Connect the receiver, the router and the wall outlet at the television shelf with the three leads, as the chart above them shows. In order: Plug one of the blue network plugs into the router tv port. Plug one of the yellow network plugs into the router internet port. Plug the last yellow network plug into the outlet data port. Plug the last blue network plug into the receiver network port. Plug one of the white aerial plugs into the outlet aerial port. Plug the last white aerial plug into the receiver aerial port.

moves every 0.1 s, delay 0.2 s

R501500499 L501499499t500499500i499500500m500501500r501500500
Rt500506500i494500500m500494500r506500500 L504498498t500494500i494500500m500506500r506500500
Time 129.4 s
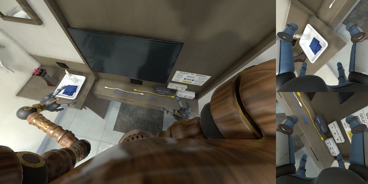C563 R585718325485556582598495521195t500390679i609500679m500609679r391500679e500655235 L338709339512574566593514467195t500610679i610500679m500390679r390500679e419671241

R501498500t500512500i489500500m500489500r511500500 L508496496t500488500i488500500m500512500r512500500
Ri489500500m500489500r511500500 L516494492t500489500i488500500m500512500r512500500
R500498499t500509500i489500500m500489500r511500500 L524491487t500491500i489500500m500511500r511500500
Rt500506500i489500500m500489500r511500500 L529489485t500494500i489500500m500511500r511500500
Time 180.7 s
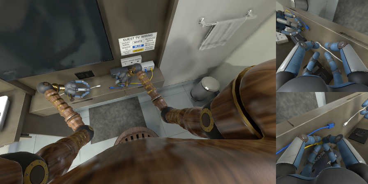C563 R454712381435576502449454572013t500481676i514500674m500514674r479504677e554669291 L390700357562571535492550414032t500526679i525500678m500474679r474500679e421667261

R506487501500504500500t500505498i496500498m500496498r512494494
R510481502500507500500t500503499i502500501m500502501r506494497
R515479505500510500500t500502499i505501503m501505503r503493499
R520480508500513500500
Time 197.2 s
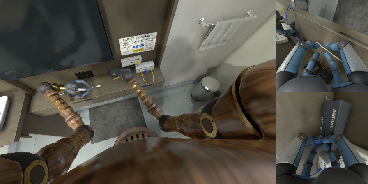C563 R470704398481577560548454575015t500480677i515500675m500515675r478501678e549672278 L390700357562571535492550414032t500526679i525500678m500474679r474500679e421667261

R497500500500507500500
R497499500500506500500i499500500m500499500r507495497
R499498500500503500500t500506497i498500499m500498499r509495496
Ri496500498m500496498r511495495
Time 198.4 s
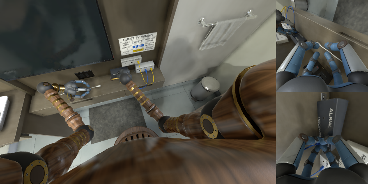C563 R469705398486571569557449564002t500483675i506496669m496505669r481505677e549673273 L390700357562571535492550414032t500526679i525500678m500474679r474500679e421667261

R499500504506500501500
hold
hold
R500498504500500500500
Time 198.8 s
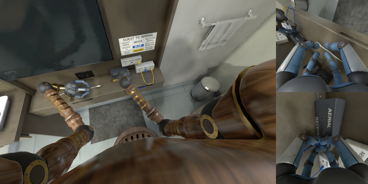C563 R469705399486565575559444559002t500483675i506496669m496505669r481505677e549673271 L390700357562571535492550414032t500526679i525500678m500474679r474500679e421667261

R499498505499501500500
R499498506
R499499508
R498499510t500525483i476504480r540490469
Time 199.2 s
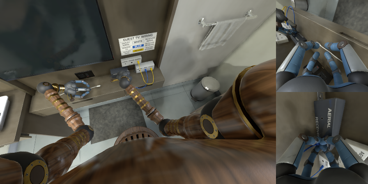C563 R468705399487566574559445559002t500483675i506496669m496505669r481504677e549673273 L390700357562571535492550414032t500526679i525500678m500474679r474500679e421667261

R498499511r541496468
R499499510501500501500
hold
hold
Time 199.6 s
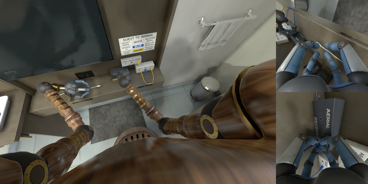C563 R468705401487566574559445559002t500483675i505496669m496504669r481505677e549673275 L390700357562571535492550414032t500526679i525500678m500474679r474500679e421667262

R500499502t500520488i481503486m503482487r532496478
R501499498500500500500t500507496i493501496m501493496r512499494
R501499498t500499500i501500500m499500500r500499500
Rt500499500m500501500r499499500
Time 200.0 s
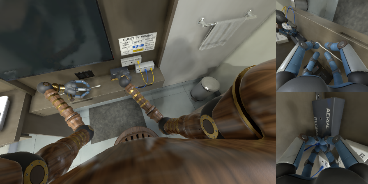C563 R468705400487566574559446559002t500483676i506496670m496505669r481505677e549673274 L390700357562571535492550414032t500526679i525500678m500474679r474500679e421667261

R501500498t500498499i501500499m500502499r499499499
R502500497t500498499i502500499m501502499r499499499
R502498496t500497500i503500500m501503500r497499499
R502496495t500499500r497498499
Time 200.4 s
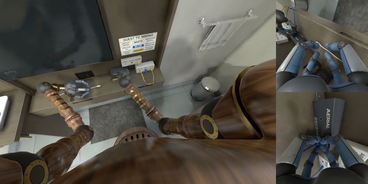C563 R468705399487567574559446559008t500480675i508495670m495507669r478506677e549673273 L390700357562571535492550414032t500526679i525500678m500474679r474500679e421667261

R503493494m500502500
R504489492500499501500t500499500i503501500m500502500r499499500
R506482489501497501500t500496502i510502505m502510505r498498502
R510478484501495500500t500496504i515504509m504516510r498496503
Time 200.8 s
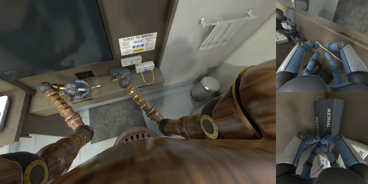C563 R469702397487567573559446560012t500479676i511496670m496510669r475504676e550673270 L390700357562571535492550414032t500526679i525500678m500474679r474500679e421667261

R518480479500493500500t500498502i510504507m504511507r500496500
R526485476500492500500t500507497i494503498m503494498r512497494
R534493473501491500500t500499500i503501501m501504501r501499500e505499449
R540499472501490500500t500498501i504500502m500505502
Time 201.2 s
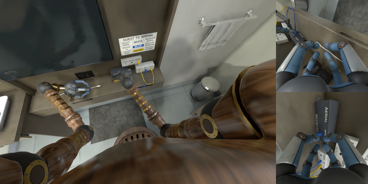C563 R476694388479566572553446565025t500476678i522500677m500521677r476500677e552674257 L390700357562571535492550414032t500526679i525500678m500474679r474500679e421667261

R544502472501491501500
R545504472501491501500m500504502
R545504474501490500500
R546503477500490500500
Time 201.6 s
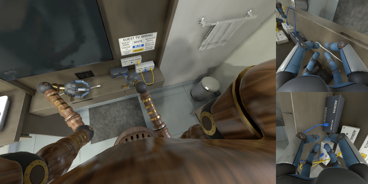C563 R494694376468565569543445572031t500475679i525500679m500525678r475500678e555671233 L390700357562571535492550414032t500526679i525500678m500474679r474500679e421667261

R548503482500489500500
R549503488500487500500
R551502494501486500500
R552501498501485500500
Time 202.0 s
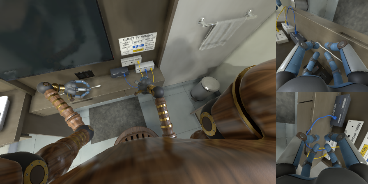C563 R512695368458565564532445577031t500475679i525500679m500526679r475500679e560667222 L390700357562571535492550414032t500526679i525500678m500474679r474500679e421667261

R552501502500485500500
R552500506500485500500
R551501510500484501500
R550501514500484501500
